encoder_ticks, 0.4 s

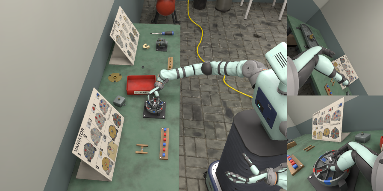R joints 43 54 -27 58 141 -58 9, 618 -313 52, 0 87 -50, 100 0 0, 15, tips 14 19 105, 14 53 106, 6 38 52. L joints -2 53 40 143 81 -57 136, 408 315 347, 57 -81 15, -81 -53 26, 81, tips 13 10 103, 18 -89 104, 3 -89 105. Torso joints 240. Base. Camera 824 762 1290, -9 -68 -73, -99 16 -3
2533,2657,1736,2709,3652,1391,2148,15,14,19,105,14,53,106,6,38,52,2021,2649,2505,3674,2968,1404,3596,81,13,10,103,18,-89,104,3,-89,105,240,0,0,2048

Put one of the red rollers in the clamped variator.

2539,2693,1725,2760,3634,1411,2201,32,13,5,105,13,69,106,6,36,58,2020,2649,2506,3674,2968,1404,3596,81,13,10,103,18,-89,104,3,-89,105,240,0,0,2048
